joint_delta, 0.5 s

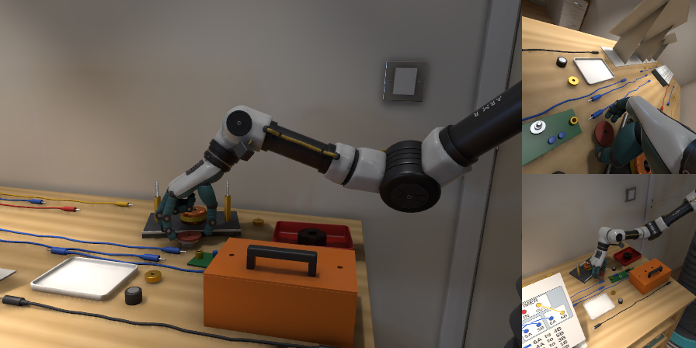R joints 31 36 80 45 -74 -19, 563 -448 853, 0 0 -100, 97 23 0, 54, tips 15 12 124, 24 81 125, 6 81 125, -10 40 66, -22 39 60. Torso joints 322. Base. Camera 454 262 1138, -4 -97 -23, -100 3 3

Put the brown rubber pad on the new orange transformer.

R498498495499506496489t500505500i500498500m500498500r500500499l500500500 B500500500
